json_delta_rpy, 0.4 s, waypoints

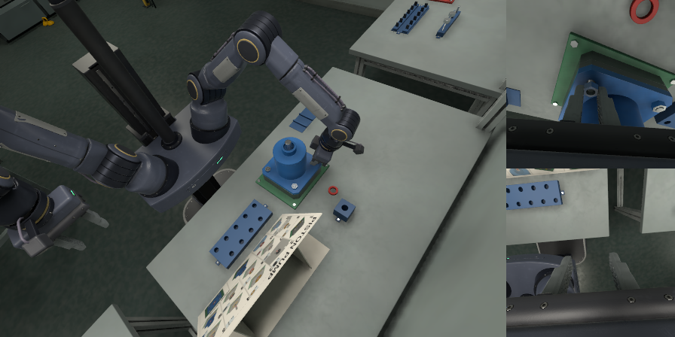R 301 -320 1202, 0 0 -100, 0 -100 0, 50. L 472 261 886, -33 -10 -94, 30 -96 0, 18. Base. Camera 733 -143 1649, -46 28 -84, 74 65 -19

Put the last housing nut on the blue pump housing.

{"right": {"position": {"x": 0.2, "y": 0.5, "z": 0.3}, "rotation": {"roll": -0.1, "pitch": 0.0, "yaw": 0.0}}, "left": {"position": {"x": 0.6, "y": 0.1, "z": -3.5}, "rotation": {"roll": 0.2, "pitch": -0.3, "yaw": -2.0}, "grip": 0.29}, "base": {"forward": 0.1, "left": -0.1, "turn_left": 0.0}}
